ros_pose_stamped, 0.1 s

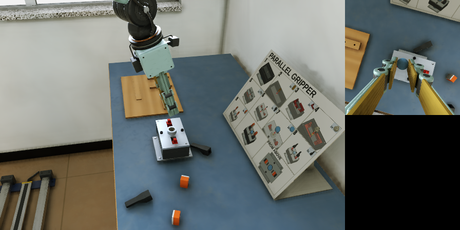R 782 256 156, 28 5 -96, 14 -99 -1, 27. Camera 628 -513 710, 16 78 -60, 98 -20 1
pose: {position: {x: 0.7817, y: 0.2562, z: 0.1558}, orientation: {x: -0.987, y: -0.070, z: -0.142, w: 0.016}}
gripper: {position: 0.0274}

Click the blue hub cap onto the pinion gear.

pose: {position: {x: 0.7745, y: 0.2261, z: 0.1358}, orientation: {x: -0.987, y: -0.080, z: -0.141, w: 0.013}}
gripper: {position: 0.0000}
